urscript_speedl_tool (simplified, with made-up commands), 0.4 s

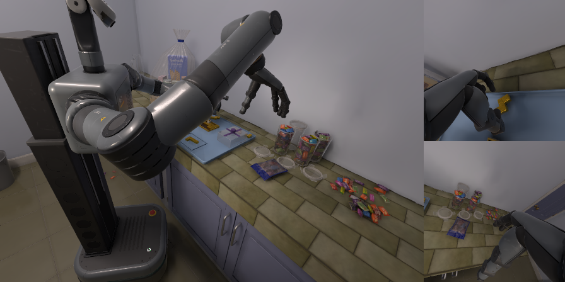R 170 225 547, 1 100 0, 98 -1 18, 96, tips 17 -11 123, 29 104 124, 6 105 125, -18 105 121. L 70 541 1199, -1 100 0, -22 0 -98, 25, tips 18 -18 107, 27 -75 109, 6 -44 75, -13 -40 66. Base. Camera 1345, 4 54 84, 100 -8 0

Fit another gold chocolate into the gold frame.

right: speedl(in_tool([0.000, 0.000, 0.000, 0.00, 0.00, 0.00]), a=5)
right: rq_move(0)
right: set_thumb([0.000, 0.000, 0.000])
right: set_index([0.000, 0.000, 0.000])
right: set_middle([0.000, 0.000, 0.000])
right: set_ring([0.000, 0.000, 0.000])
left: speedl(in_tool([0.006, -0.008, 0.042, -0.01, 0.00, -0.15]), a=5)
left: rq_move(188)
left: set_thumb([0.000, 0.000, 0.000])
left: set_index([0.000, 0.000, 0.000])
left: set_middle([0.000, 0.000, 0.000])
left: set_ring([0.000, 0.000, 0.000])
set_base([0.000, 0.000, 0.000])
